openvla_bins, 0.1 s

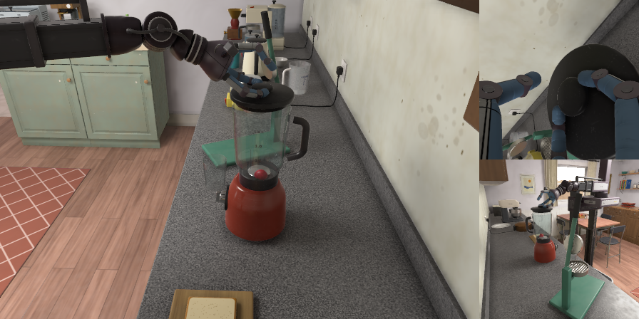R 53 -180 834, 88 31 35, -44 80 40, 52, tips 0 -33 146, 30 17 147, -30 17 147. Camera 692, 1 -86 -51

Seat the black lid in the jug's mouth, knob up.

128 129 128 128 128 128 66 128 128 128 128 128 128 128 128 128
